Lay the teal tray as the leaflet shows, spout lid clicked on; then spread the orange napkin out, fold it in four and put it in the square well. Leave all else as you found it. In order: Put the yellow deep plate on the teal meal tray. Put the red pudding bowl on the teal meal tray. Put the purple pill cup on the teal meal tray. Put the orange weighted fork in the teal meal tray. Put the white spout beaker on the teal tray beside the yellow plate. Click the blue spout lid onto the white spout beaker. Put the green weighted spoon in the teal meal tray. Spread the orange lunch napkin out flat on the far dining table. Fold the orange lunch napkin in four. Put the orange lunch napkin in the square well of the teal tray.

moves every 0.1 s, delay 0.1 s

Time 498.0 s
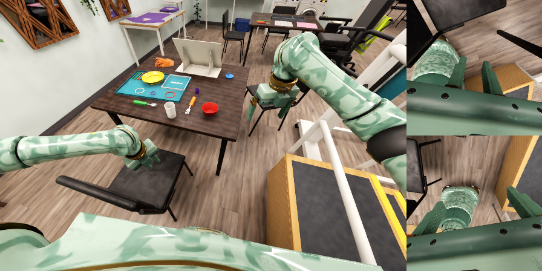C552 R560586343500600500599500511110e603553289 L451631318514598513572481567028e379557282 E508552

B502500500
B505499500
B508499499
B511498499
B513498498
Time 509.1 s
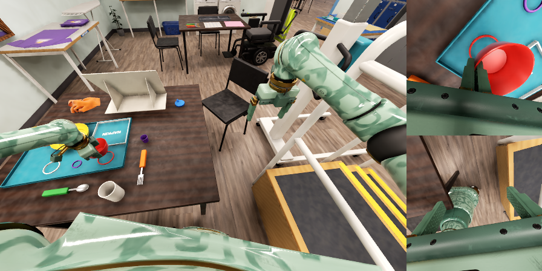C552 R560586343500600500599500511110e603553289 L379641333493599511432487572003e370546268 E508552

L500519500504501501500
L500523500505500501500
L501522501504500501500
L501518501
L500514500
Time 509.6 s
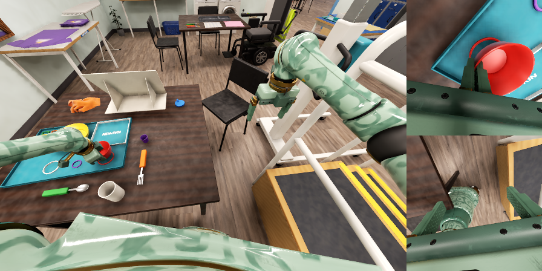C552 R560586343500600500599500511110e603553289 L379651334492598517433482572003e372552269 E508552

L500512499
L500515498499500499519
L499514498
L498511499498500497500
hold
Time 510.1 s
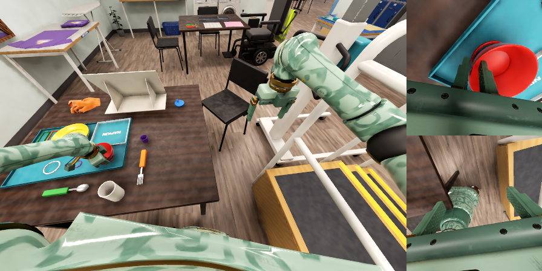C552 R560586343500600500599500511110e603553289 L379656333490598518433480571022e373555270 E508552

hold
hold
hold
hold
hold
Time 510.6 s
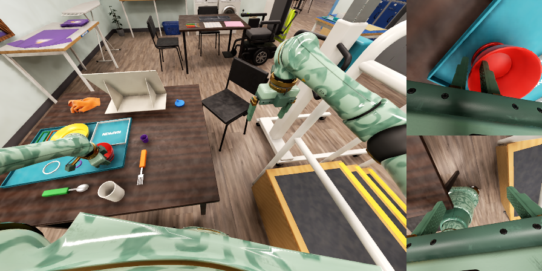C552 R560586343500600500599500511110e603553289 L379656334491598517433481572022e373555270 E508552

hold
hold
L501496498499500501500
L502493497498500502500
L503491496498500503500
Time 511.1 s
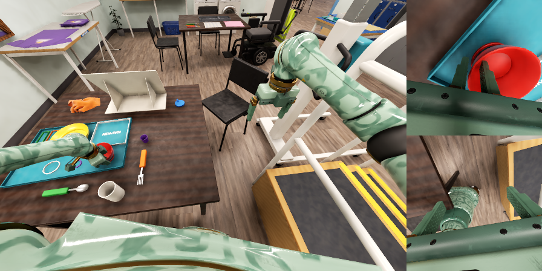C552 R560586343500600500599500511110e603553289 L379655333490598517433481572022e372554270 E508552

L503492496498500503500
hold
L501498499499499501500
L500500499
L500500499500500500478
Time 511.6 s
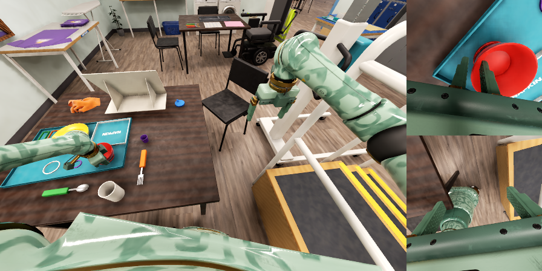C552 R560586343500600500599500511110e603553289 L380653332487598514433481572022e372553270 E508552

hold
hold
hold
hold
hold
hold
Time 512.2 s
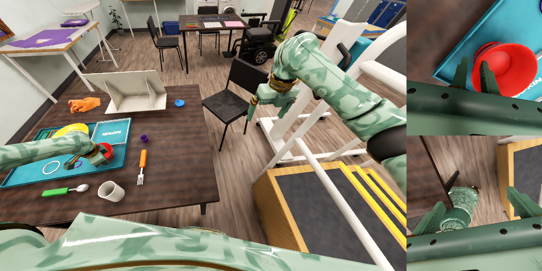C552 R560586343500600500599500511110e603553289 L380653332487598514433481572007e372553270 E508552

hold
hold
hold
L502497495495500497500
L503491493492500495500
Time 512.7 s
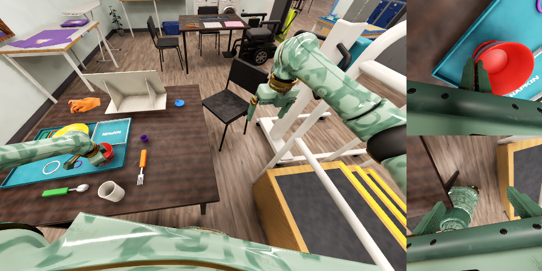C552 R559586343500600500599500511110e603553289 L379652333486598516434479572004e372552270 E508552

L503492494
L501496498
hold
L500499500500500500500
hold
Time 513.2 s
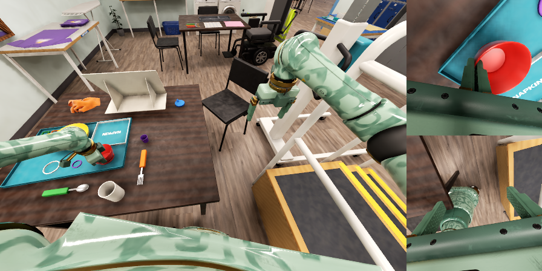C552 R560586343500600500599500511110e603553289 L380649331490599508433487573003e371551270 E508552

hold
L499502500503500504500
L499505501506500507500
L500508500506500505500e501502502
L500509500503500502520e502503504
L499506500
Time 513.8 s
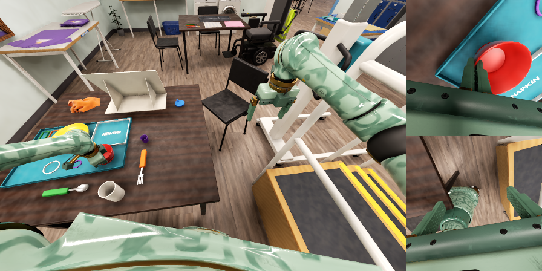C552 R560586343500600500599500511110e603553289 L380652331484598515434478572003e372552270 E508552

hold
hold
hold
hold
hold
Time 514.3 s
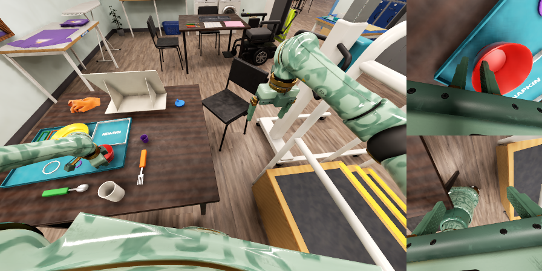C552 R560586343500600500599500511110e603553289 L380653331483598515434478572023e372552270 E508552

L502487498
L506475497500500499504
L513470503501500497500
L520474513501501494512
L528486528502501491500
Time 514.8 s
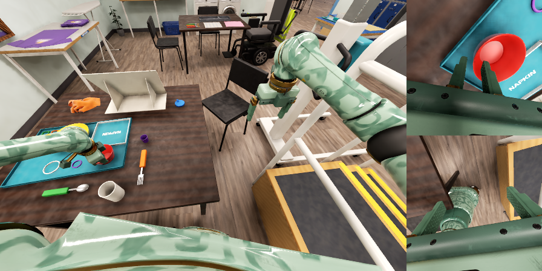C552 R560586343500600500599500511110e603553289 L385643333488598516433480572036e370547269 E508552

L536498538502501487510
L539504543503501486500
L539504544503501486510
L539503545504502486500
L538503543504502486506
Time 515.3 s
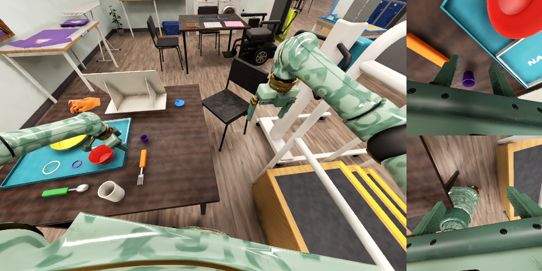C552 R560586343500600500599500511110e603553289 L404644354511597520432493573056e379558281 E508552

L533502537503501488500
L525502528502500491500
L514501516502500494500
hold
hold
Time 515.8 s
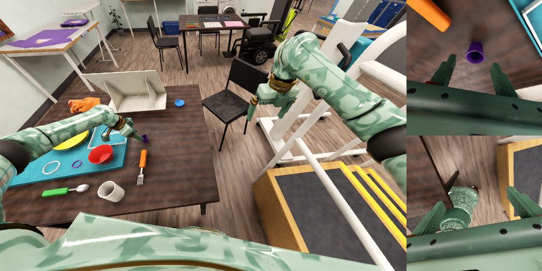C552 R560586343500600500599500511110e603553289 L415645367525594523432500573062e387564289 E508552

hold
hold
hold
L503509503
L505519506
L507524507e518512511
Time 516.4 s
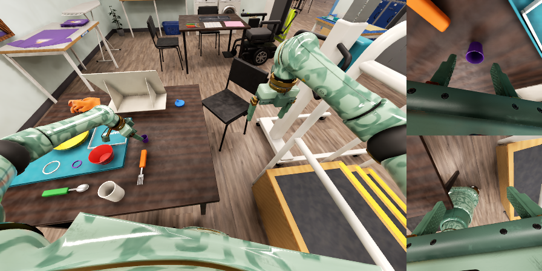C552 R560586343500600500599500511110e603553289 L416647368525594523432500573062e390567290 E508552

L506524506e518511511
L506522505
L505520504
L503512503
hold
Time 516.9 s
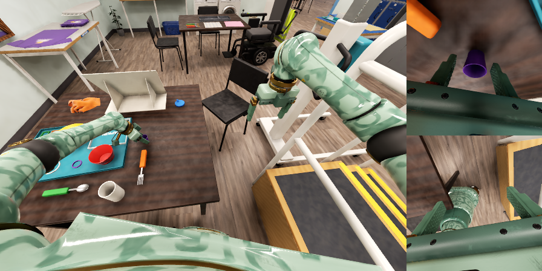C552 R560586343500600500599500511110e603553289 L418659370525594523432500573062e399572295 E508552

hold
L500499499
L500500499500500500497
L500500499500500500496
L500499500500500500497
